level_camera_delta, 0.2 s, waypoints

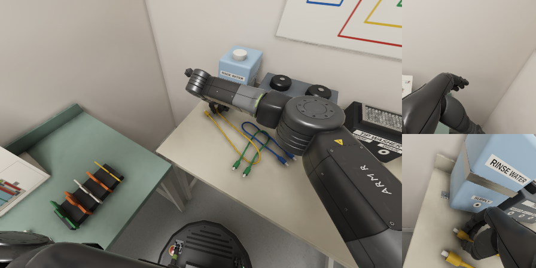R 60 470 484, -5 100 7, 85 0 53, 8, tips 15 35 124, 24 61 125, 6 56 124, -10 40 59, -21 40 54. L -249 19 329, 24 64 73, 93 7 -36, 96, tips 15 12 123, 21 -106 124, 4 -106 125, -13 -107 122, -28 -104 102. Base. Head 12 46. Camera 484, -2 80 60, 100 2 0

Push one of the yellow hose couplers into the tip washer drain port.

R499484498500500500492t503526489i498487496m499488494r500501498l500501499 L500500501 B500500500
